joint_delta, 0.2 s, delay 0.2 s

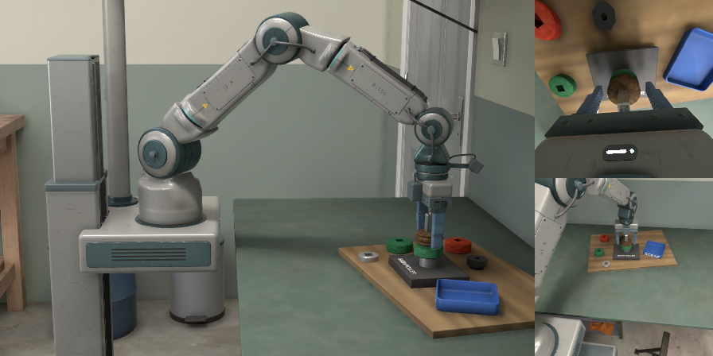R joints 30 42 8 82 -6 56 -26, 599 -254 97, 1 0 -100, 9 -100 0, 78. Torso joints 480. Base. Camera 193 -1747 549, 5 98 -22, 100 -5 0

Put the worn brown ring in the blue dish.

R499496500499500505501474 B500500500
